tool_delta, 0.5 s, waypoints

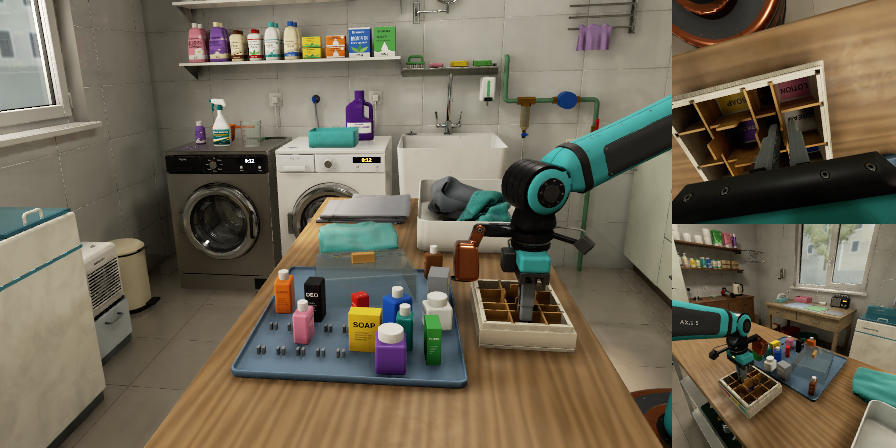R 320 428 851, 0 100 0, -16 0 -99, 12. Base. Camera 1293, -1 29 96, 100 3 0

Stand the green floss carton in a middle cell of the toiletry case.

R500500477500500500500 B500501500
